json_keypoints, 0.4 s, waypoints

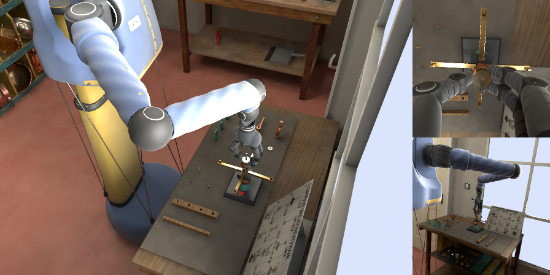R 678 -253 215, 1 0 -100, 99 -12 1, 21, tips 0 -24 176, 15 20 178, -15 18 178. Base. Camera 887 -1278 1413, -24 65 -72, 95 32 -3
{"arm": {"points": [676.2, -253.5, 334.8, 657.7, -250.6, 214.6, 698.0, -255.4, 215.1], "thumb": [0.0, -23.9, 176.3], "index": [15.2, 20.0, 177.8], "middle": [-15.2, 18.5, 178.0]}, "base": [0.0, 0.0, 0.000]}

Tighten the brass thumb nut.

{"arm": {"points": [676.9, -254.1, 334.9, 654.5, -250.8, 214.6, 702.4, -256.4, 215.2], "thumb": [0.0, -26.7, 176.4], "index": [15.2, 24.2, 178.0], "middle": [-15.2, 24.0, 178.2]}, "base": [-0.1, 0.0, 0.000]}
